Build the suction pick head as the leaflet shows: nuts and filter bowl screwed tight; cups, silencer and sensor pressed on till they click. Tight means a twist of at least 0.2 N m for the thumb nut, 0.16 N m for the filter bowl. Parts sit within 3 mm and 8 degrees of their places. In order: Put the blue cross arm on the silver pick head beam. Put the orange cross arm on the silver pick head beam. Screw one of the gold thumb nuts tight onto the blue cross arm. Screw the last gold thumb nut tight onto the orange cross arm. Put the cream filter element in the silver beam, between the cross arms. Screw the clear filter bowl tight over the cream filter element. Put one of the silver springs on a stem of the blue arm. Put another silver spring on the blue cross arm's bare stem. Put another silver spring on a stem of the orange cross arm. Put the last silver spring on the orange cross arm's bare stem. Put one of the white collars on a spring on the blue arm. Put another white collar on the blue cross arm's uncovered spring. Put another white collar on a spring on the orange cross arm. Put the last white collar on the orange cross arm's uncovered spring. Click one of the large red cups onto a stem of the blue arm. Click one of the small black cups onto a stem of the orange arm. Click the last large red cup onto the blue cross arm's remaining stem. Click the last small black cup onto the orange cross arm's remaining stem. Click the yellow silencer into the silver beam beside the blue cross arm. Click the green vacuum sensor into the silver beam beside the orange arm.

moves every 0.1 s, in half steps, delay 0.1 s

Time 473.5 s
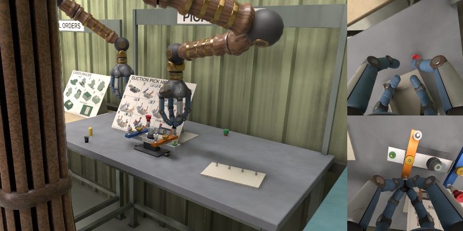C515 R502590566500600500468500595016t500482678i517500678m500517678r482500678e564493486 L427589693500600500530500596042t500531679i531500678m500470679r470500679e346459661

R498500496
R498496496
R498494496
R498494496t500511494i484500491m500482490r518500490
Rt500512493i482500489m500480488r520500488
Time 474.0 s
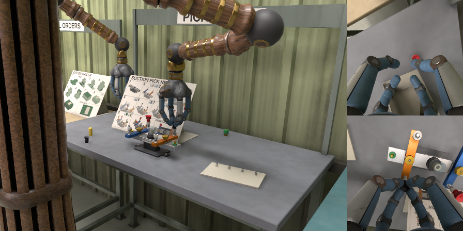C515 R502589566500600500468500595016t500482678i518500678m500518678r482500679e564493486 L427589693500600500530500596042t500531679i531500678m500470679r470500679e346459661

Rt500513493i481500489m500479488r521500488
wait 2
R498496496t500507496i490500494m500489494r511500494 L504498498500494500500t500499500i499500500m500501500r501500500
R498498496t500499500i499500500m500499500r501500500 L508498499500486500500
Ri501500500m500501500r499500500 L513498499500482500500t500499500
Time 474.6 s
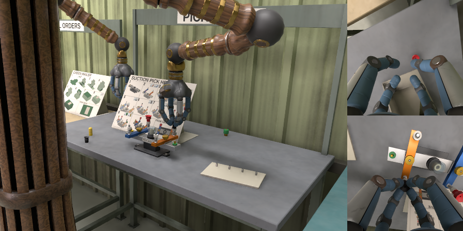C515 R502589566500600500468500595017t500482678i518500678m500518679r482500679e564493486 L428588693500600500526500597041t500531679i530500678m500470679r470500679e347459661

Rt500498500i502500500m500501500r499500500 L515498500500478500500
Rt500498499i502500499m500502499r499500499 L519498503500472500500e524508505
R501496497t500497499i503500499m500502499r498500499 L521500504502468499500e528506503
R504480498t500497500i503500500m500504499r497500499e505480506 L523504503502468499500e529510502
